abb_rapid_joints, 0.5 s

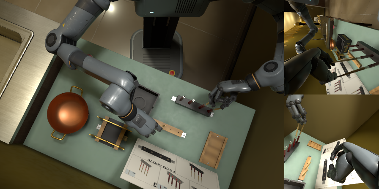R joints 42 54 -29 120 69 -69 10, 568 -88 287, 9 12 -99, 64 75 14, 4, tips 17 32 108, 25 60 109, 6 44 75, -13 40 67. L joints 2 62 1 116 -73 61 69, 486 186 265, 71 -27 -65, 36 93 0, 20, tips 17 -28 123, 25 -65 125, 6 -65 125, -13 -40 67. Torso joints 704. Base. Camera 594 -114 1159, -16 0 -99, 0 100 0
T_ROB_R: MoveAbsJ [41.8,54.0,-28.7,120.5,68.9,-69.2,10.1], vmax, fine, tool0;
T_ROB_R: g_MoveTo 3.6;
T_ROB_R: Set_thumb [17.4,32.1,107.6];
T_ROB_R: Set_index [25.2,60.4,108.8];
T_ROB_R: Set_middle [5.6,44.0,74.8];
T_ROB_R: Set_ring [-13.1,40.5,66.7];
T_ROB_L: MoveAbsJ [1.8,61.8,1.2,115.8,-73.3,60.9,68.6], vmax, fine, tool0;
T_ROB_L: g_MoveTo 20.4;
T_ROB_L: Set_thumb [16.5,-28.2,123.0];
T_ROB_L: Set_index [25.2,-65.4,124.7];
T_ROB_L: Set_middle [5.6,-64.7,124.8];
T_ROB_L: Set_ring [-13.1,-40.2,66.5];
Set_torso [703.8];
Set_base [0.0,0.0,0.0];

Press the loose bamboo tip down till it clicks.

T_ROB_R: g_MoveTo 3.3;
T_ROB_R: Set_thumb [17.0,31.8,107.1];
T_ROB_R: Set_index [24.9,60.2,108.7];
T_ROB_R: Set_middle [5.6,44.0,74.9];
T_ROB_R: Set_ring [-13.2,40.2,66.4];
T_ROB_L: MoveAbsJ [3.2,63.2,2.4,116.3,-72.1,61.8,70.8], vmax, fine, tool0;
T_ROB_L: Set_thumb [16.5,-28.3,123.0];
T_ROB_L: Set_index [25.3,-65.5,124.7];
T_ROB_L: Set_middle [5.6,-64.8,124.8];
T_ROB_L: Set_ring [-13.3,-40.2,66.1];
Set_base [0.2,0.0,0.0];
